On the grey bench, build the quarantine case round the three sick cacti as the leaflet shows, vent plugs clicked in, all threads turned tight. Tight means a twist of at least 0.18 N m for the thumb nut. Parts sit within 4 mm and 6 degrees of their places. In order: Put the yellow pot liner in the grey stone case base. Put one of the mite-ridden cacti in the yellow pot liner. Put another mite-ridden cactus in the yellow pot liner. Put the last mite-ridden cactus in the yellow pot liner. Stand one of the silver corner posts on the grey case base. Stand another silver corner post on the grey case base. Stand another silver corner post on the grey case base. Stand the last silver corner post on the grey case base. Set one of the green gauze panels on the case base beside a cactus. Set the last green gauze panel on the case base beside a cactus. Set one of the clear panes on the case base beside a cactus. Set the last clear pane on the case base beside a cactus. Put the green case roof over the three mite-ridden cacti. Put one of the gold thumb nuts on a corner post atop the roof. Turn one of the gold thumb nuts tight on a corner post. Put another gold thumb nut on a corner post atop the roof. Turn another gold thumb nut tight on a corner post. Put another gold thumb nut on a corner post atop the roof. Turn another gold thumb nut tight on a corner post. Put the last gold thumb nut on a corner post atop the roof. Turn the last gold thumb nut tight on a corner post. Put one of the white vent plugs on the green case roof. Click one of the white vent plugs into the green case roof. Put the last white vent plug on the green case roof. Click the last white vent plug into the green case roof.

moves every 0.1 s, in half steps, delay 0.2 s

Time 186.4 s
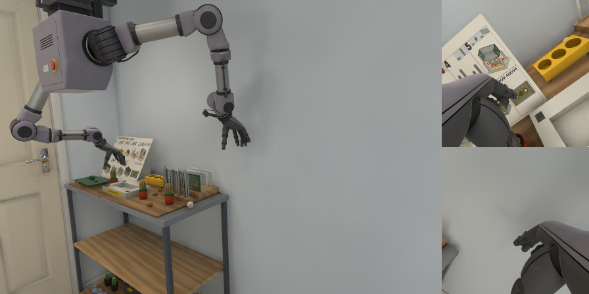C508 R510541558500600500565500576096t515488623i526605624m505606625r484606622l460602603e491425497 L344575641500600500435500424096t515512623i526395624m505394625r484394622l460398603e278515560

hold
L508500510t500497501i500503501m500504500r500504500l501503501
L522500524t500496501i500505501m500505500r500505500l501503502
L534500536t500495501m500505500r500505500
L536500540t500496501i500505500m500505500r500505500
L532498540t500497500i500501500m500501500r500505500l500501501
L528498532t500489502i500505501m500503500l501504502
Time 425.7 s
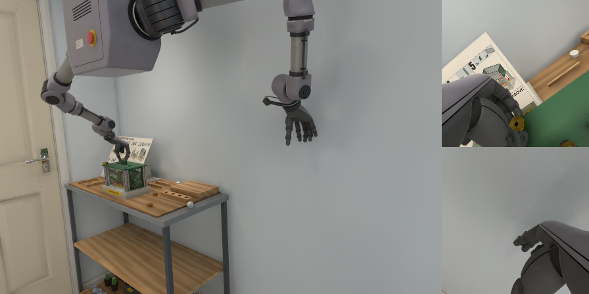C508 R567532507500600500566500575096t515488623i526605624m505606625r484606622l460602603e547415447 L355567646500600500432500427019t516469624i522435625m505436625r488457556l472460551e315475563

L502498498498574500500t500484495i499508498
L502500498498580500500t500491498i500505499m500505498
L500502500498586500500t500499500i500501500m500501500
L500500498498580500500t500501500i500499500m500499500
L502494496496540500500
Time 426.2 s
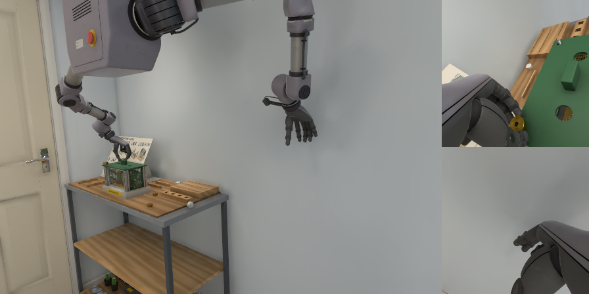C508 R567532507500600500566500575096t515488623i526605624m505606625r484606622l460602603e547415447 L355567646499600501401500484020t516470624i522435625m505436625r488457556l472460551e325478573

L500488496496490500500t500500499i500499500m500498500
L498484498498446502500t500500499i500498500m500498500
L500482498500418502500t500503500i500495500m500495500
L502488496500416500500t499505501m500495500r500502504l500501504
L504496496500432498500r500501505
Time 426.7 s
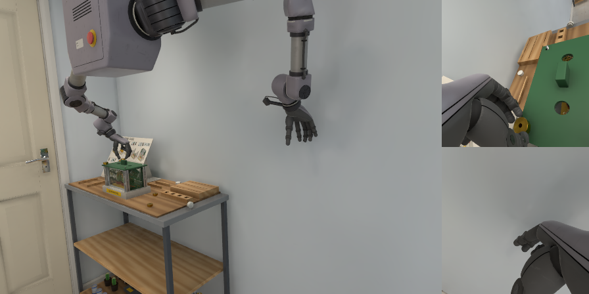C508 R567532507500600500566500575096t515488623i526605624m505606625r484606622l460602603e547415447 L355564647499600500401499484024t516472624i522433625m505434625r488457556l472460551e329479577

L504500498500440498500i500499500r500501505l500501504
L502502498500444498500r500501506l500501504
L500502498500446500500t500501500r500501505l500501504
L502500500502446500500r500501504
L502500500502448500500
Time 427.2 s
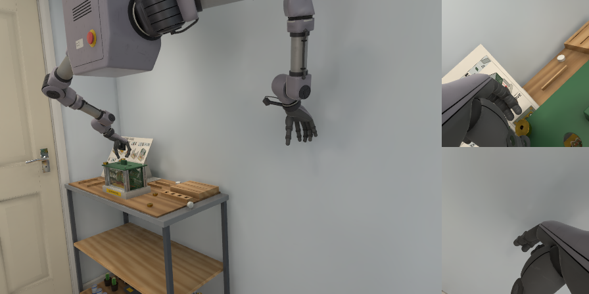C508 R567532507500600500566500575096t515488623i526605624m505606625r484606622l460602603e547415447 L355563646500600499427499431033t515477625i523429625m505429626r489459563l473462557e315469568

L502502500502446500500r500500501
L500502500500436500500r500500501
L502500502502422500500
L500500504502410500500
L500500502502402500500
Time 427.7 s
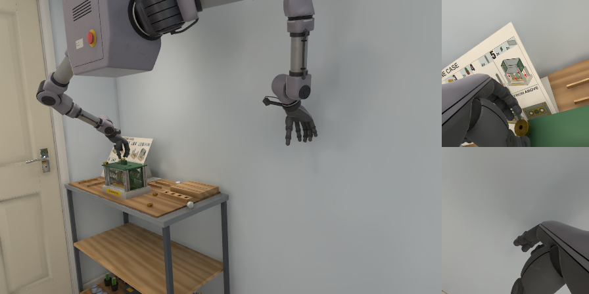C508 R567532507500600500566500575096t515488623i526605624m505606625r484606622l460602603e547415447 L355563646500600499472499404033t515477625i523429625m505429626r489460566l473462559e314477559

L500500502502394500500
L500500502500388502500
L500502502500386502500
L502510502500386502500
L502518498498396502500t500497500i500502500m500503500
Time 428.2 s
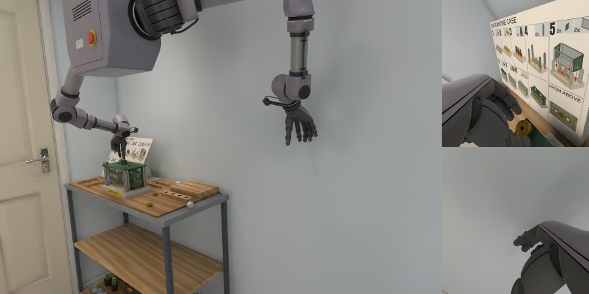C508 R567532507500600500566500575096t515488623i526605624m505606625r484606622l460602603e547415447 L355563647501600500561500421033t515477625i523429625m505429626r489460566l473462559e329495554

L502520498498422502500t500494500i500505500m500506500
L500518498498450502500
L500510498498476500500t500494500i500505500m500506500
Li500505500m500501500
Lt500493498i500503499m500504498r500500499
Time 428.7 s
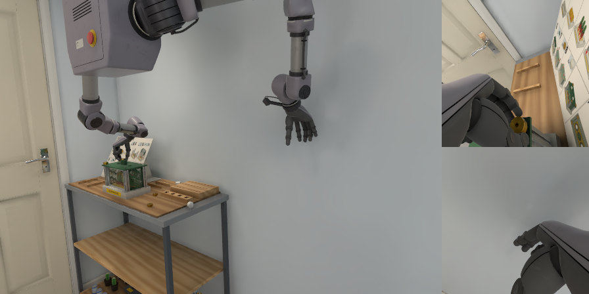C508 R567532507500600500566500575096t515488623i526605624m505606625r484606622l460602603e547415447 L355567647500600501598500480024t515472625i522433625m505434626r489460566l473462559e354504563

Lt502483494i500506498m500509496r500500497l500500498
L500502500500510500500t502484495
L498500500500548500500t501486496i499507498r500500497l500500498
L498498500500586500500t501486496m500509497r500500497l500500498
L498498500500604500500t501484495i499508498m500510497l500500498
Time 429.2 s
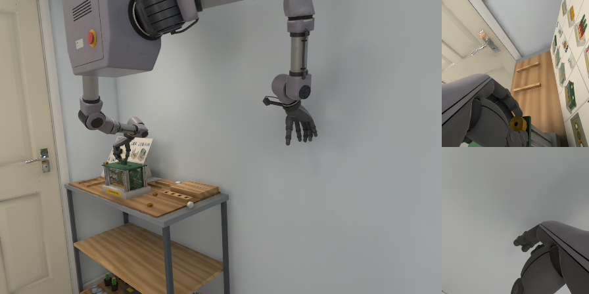C508 R567532507500600500566500575096t515488623i526605624m505606625r484606622l460602603e547415447 L355567647500600500597500475020t516469624i522435625m505435625r489460563l473462557e354504564

L500498500500606500500t501482494i499509498m500510496r500500497l500500498
L500498500500608500500t501480493i499509497m500511495r500500497l500500498
L500500500500606498500l500499498
L500500500500610498500t502481494m500510496r500499497l500499498
L502498500500602498500t502481494i499508498l500499498
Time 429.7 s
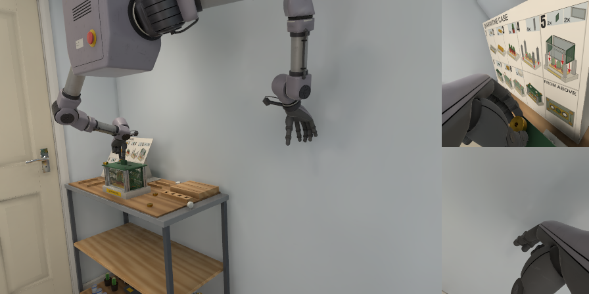C508 R567532507500600500566500575096t515488623i526605624m505606625r484606622l460602603e547415447 L355567646499600500537500407019t515470624i522436625m505436625r489460559l473462554e331497553

L500498500500590498500l500499498
L500498500500572498500t502480493r500499499
L500498500500564498500t502481494l500499499
L500500500500562498500t501483495i499507498m500509497r500498499l500499499
L498500500500560500500t501487496i500505498m500507497
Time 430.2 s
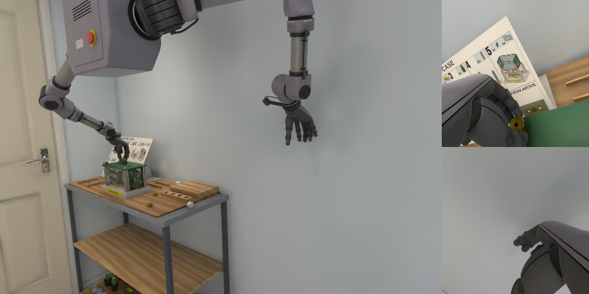C508 R567532507500600500566500575096t515488623i526605624m505606625r484606622l460602603e547415447 L355567646500600500459499409019t515470624i522436625m505436625r488458556l472460552e317481557

L498500500498558500500t501485495i500506498
L500500500498558500500t501484495i499507498m500508497
L500498500498566500500t501482494i499508498m500509497
L500498500498574500500t502479493i499509498m500511496
L502500500500580500500t501487497i500506499m500507498
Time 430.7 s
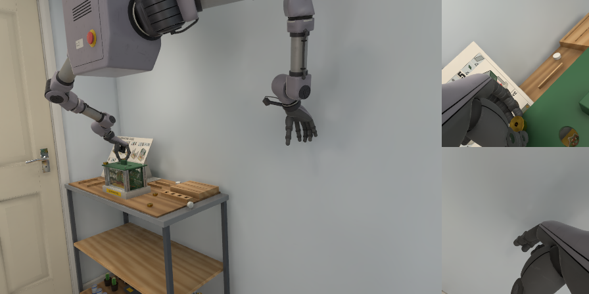C508 R567532507500600500566500575096t515488623i526605624m505606625r484606622l460602603e547415447 L355567646499600500418499443019t515470624i522435625m505436625r488457556l472460551e317474567

L500500500500586500500t500498500i500501500m500501500
L500500500498584500500t500501500i500499500m500499500
L502494498496544500500
L502488498496496500500t499501499i500499499m500499499
L496484498498450502500m500498500
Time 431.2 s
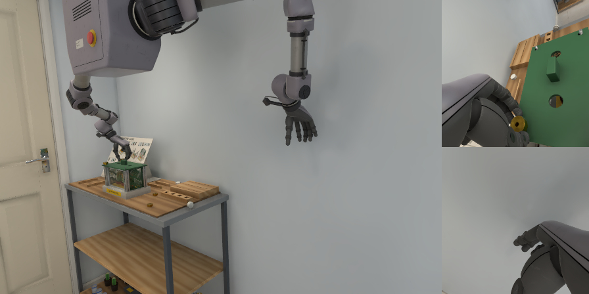C508 R567532507500600500566500575096t515488623i526605624m505606625r484606622l460602603e547415447 L355567647500600501400500510023t516472625i522434625m505435626r488457556l472460551e335481579

L500482498498418502500t499503500i500496500m500495500
L502486494498416500500t500504500i500496500
L504496496500432498500t500504500r500502504l500501504
L502500498502440498500t500503500i500499500r500501505
L500502500502444500500r500501505l500501504
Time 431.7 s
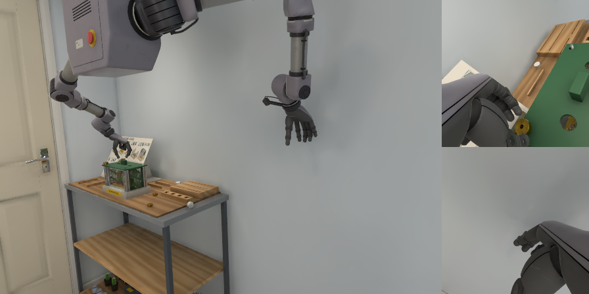C508 R567532507500600500566500575096t515488623i526605624m505606625r484606622l460602603e547415447 L355563646499600499409499458030t515475624i523430625m505430625r488457556l472460551e320472572

L502500500502446500500r500501506l500501504
L504500500500446498500i500499501l500501504
L502500500500448498500r500501504l500501504
L500502502502446500500r500501502l500501502
L500502500502438502500l500501501
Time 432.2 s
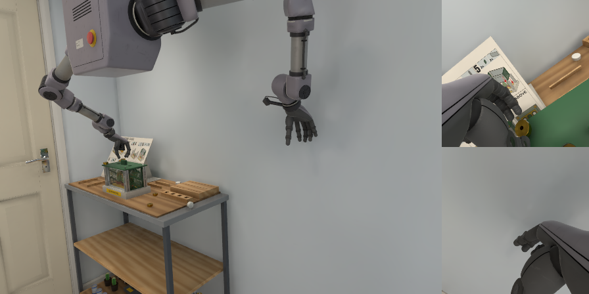C508 R567532507500600500566500575096t515488623i526605624m505606625r484606622l460602603e547415447 L355563646500600499441499420033t515477624i523429625m505430625r489459564l473461558e313470565

L502500500502426500500
L502500504502416500500
L500500504502404500500
L500500504502394500500
L500500502500388502500
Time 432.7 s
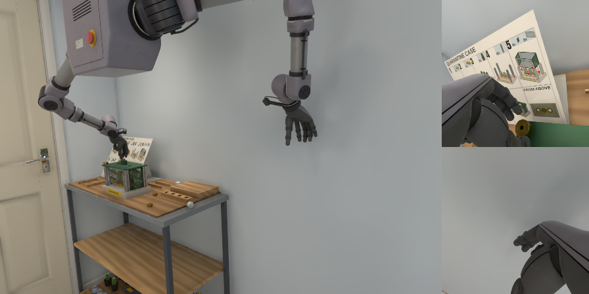C508 R567532507500600500566500575096t515488623i526605624m505606625r484606622l460602603e547415447 L355563646500600499501499400033t515477624i523429626m505430625r489460566l473462559e316482556

L500500502500390502500
L502506500500386502500
L500516500498390502500t500499500i500503500m500502500
L502520500498418500500t500496500i499506500m500505500
L502518500498444500500i499506500m500505500
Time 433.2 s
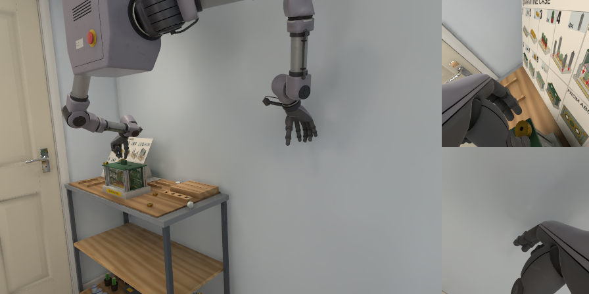C508 R567532507500600500566500575096t515488623i526605624m505606625r484606622l460602603e547415447 L355564647501600501585500448033t515477624i523429626m505430625r489460566l473462559e340501557

L500512498498472502500t500496500i499506500m500505500
Lt500496501m500504500
Lt500497500i500502499m500500499
Li500504499m500502499
Lt501486495i499509497m500507497r500500498l500500498
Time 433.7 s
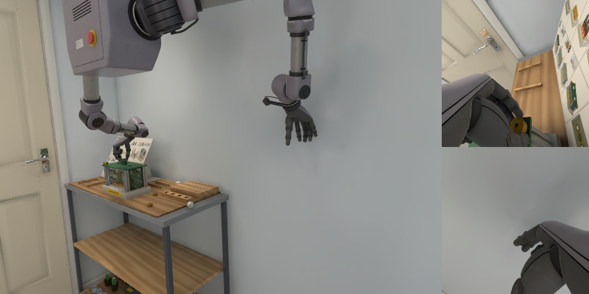C508 R567532508500600500566500575096t515488623i526605624m505606625r484606622l460602603e547415447 L355567647500600500598500481023t515473625i522436626m505435626r489460566l473462559e355504564

Lt502478492i499514496m500512496r500500497
L500502500500518500500t502478492i499514496l500500497
L500500500500560500500m500512496r500500497
L498498498500594500500t501480494r500500497l500500498
L498498498500606498500t501481494i499511496m500511496l500500498
L500500500500608498500t501483495i499510497m500509497r500500497l500500498
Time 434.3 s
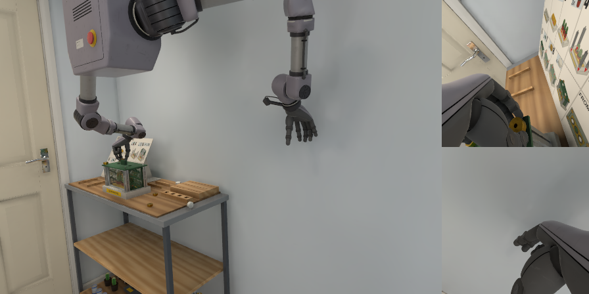C508 R567532507500600500566500575096t515488623i526605624m505606625r484606622l460602603e547415447 L355567647500600500589500455018t515471624i522438625m505436625r489460562l473462556e350504561

L500500500500606498500t501486496i499508498m500507497l500499498
L500500498500604498500t501487496i500506498m500506497r500499497l500499498
L500500498500608498500t500489497m500505498l500499498
L500500498500598498500t500490497i500505498m500504498l500499498
L498498500500582498500t500488497i500506498m500505498r500499499
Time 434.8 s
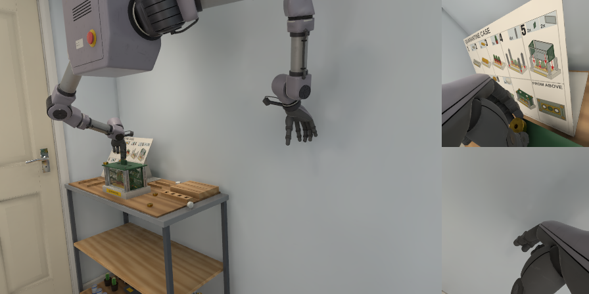C508 R567532507500600500566500575096t515488623i526605624m505606625r484606622l460602603e547415447 L355567646500600499513499401019t516472624i522438625m505437625r488459558l473462553e325492553

L498500500500568498500t501486496i499507498m500506498l500499499
L498500500500564500500t501483495i499508497m500507497r500499499l500499499
L498500500500560500500t501482495i499509498r500499499
L496500500500556500500
L496500500498554500500m500508497
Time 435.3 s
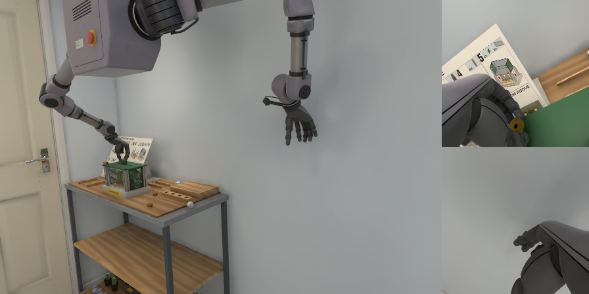C508 R567532507500600500566500575096t515488623i526605624m505606625r484606622l460602603e547415447 L355567646500600500446500416019t515472624i522438625m505437625r488458556l472460551e316479559

L498500502498558500500i499509497
L498500502498568500500t500484496m500507498
L500498500498576498500t500486496i499508497m500506498
L500500500498582498500t500493498i500504499m500503499
L498502502500588500500t500500499i500500501m500500499
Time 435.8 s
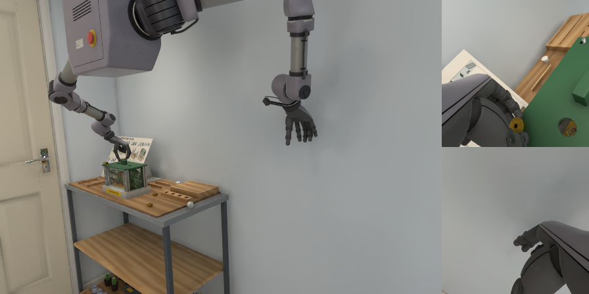C508 R567532507500600500566500575096t515488623i526605624m505606625r484606622l460602603e547415447 L355567646499600500409499458019t516471624i522438625m505437625r488457556l472460551e319475569

L500500500498572500500t500501500i500499501m500499500
L502492498496528500500
L500486498498480502500i500500499m500498500
L496482500500438502500t500500499i500498499m500498500
L500482498500416500500t500504500i501494499m500495500r500500501l500500501
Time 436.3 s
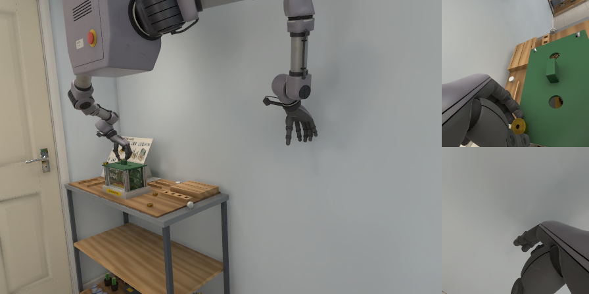C508 R568532508500600500566500575096t515488623i526605624m505606625r484606622l460602603e547415447 L355566646500600500400500507023t516474624i522436627m505436625r488457556l472460551e336482580

L504488498498420498500i501491499m500495500r500501505l500501504
L504496498500434498500t500503501i501494500r500503506
L502500500500442498500i500498500r500503507l500501504
L500500500500444500500m500499501r500501505l500501504
L502500502502446500500r500500504l500501504
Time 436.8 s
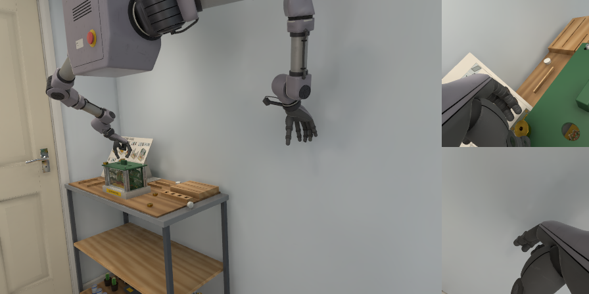C508 R567532507500600500566500575096t515488623i526605624m505606625r484606622l460602603e547415447 L355563646499600499416499446034t516477624i523428625m505430625r489459561l473461554e317470570

L504500500502446498500l500501503
L502500500502446498500l500501502
L502500500502444500500r500500501
L500502500500434500500
L502500502502422500500
